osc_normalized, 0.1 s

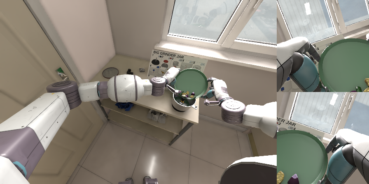R 546 -480 1008, 63 -4 -78, 69 -43 58, 62, tips 14 2 152, 19 114 154, 8 54 91. L 640 -312 1009, 34 -53 -78, -72 39 -58, 59, tips 15 -5 153, 19 -112 155, 9 -55 80. Base. Camera 131 -6 1523, 63 -5 -78, -7 -100 0

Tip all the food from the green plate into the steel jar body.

[-0.013, 0.007, 0.018, -0.040, -0.070, 0.001, 0.01, 0.000, 0.000, 0.000, 0.000, 0.000, 0.000, 0.000, 0.000, 0.000, -0.013, 0.012, 0.022, -0.037, -0.058, 0.000, 0.28, 0.000, -0.007, 0.000, 0.000, 0.007, 0.000, 0.000, -0.007, -0.008, 0.000, 0.000, 0.000]
